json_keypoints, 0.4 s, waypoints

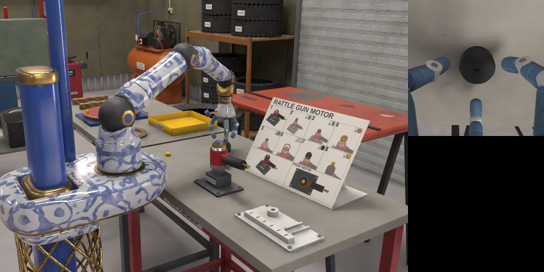R 622 232 64, 0 1 -100, 45 89 0, 73, tips 0 -45 146, 38 22 146, -39 22 146. Base. Camera -423 -1263 637, 51 81 -30, 85 -53 0
{"arm": {"points": [622.5, 231.3, 184.0, 601.0, 190.6, 63.8, 643.0, 273.6, 64.2], "thumb": [0.0, -44.7, 146.3], "index": [38.2, 22.0, 145.9], "middle": [-38.8, 22.2, 146.2]}, "base": [0.0, 0.0, 0.000]}

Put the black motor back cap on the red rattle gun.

{"arm": {"points": [625.3, 232.6, 174.9, 604.5, 190.9, 54.9, 643.8, 275.6, 55.0], "thumb": [0.0, -44.3, 146.4], "index": [38.1, 22.5, 146.0], "middle": [-38.2, 22.5, 146.2]}, "base": [0.1, 0.0, 0.000]}
